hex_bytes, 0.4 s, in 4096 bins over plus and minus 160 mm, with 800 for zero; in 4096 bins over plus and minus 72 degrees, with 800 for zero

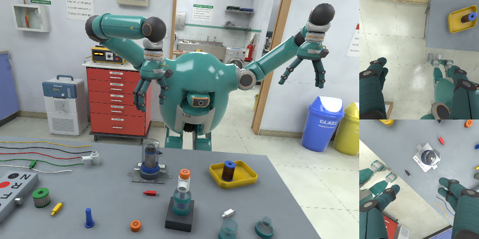R -74 255 717, 0 100 0, -63 0 -78, 80, tips 0 -49 145, 12 48 147, -12 47 147. L 480 163 835, 0 100 0, -100 0 -3, 126, tips 0 75 145, 12 -74 147, -12 -74 147. Base. Camera 500, 3 39 92, 100 -8 0

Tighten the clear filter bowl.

done
